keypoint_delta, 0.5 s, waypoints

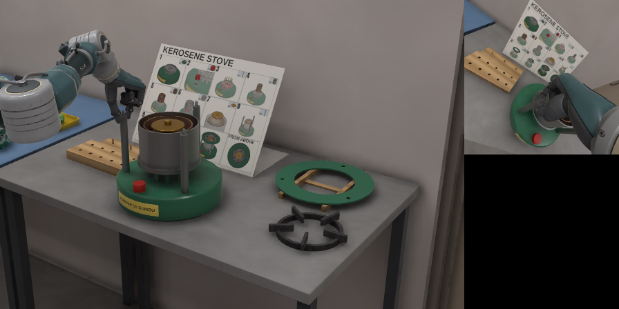R -253 625 1641, -1 100 5, 60 -3 80, 5, tips 15 33 124, 16 61 125, 7 45 63, -10 43 56, -22 42 51. Base. Camera 840, 0 40 91, 100 -1 0

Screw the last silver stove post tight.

R500500500503499504498500497t486502500i513498500m500500505r500499503l501499504 B500500500
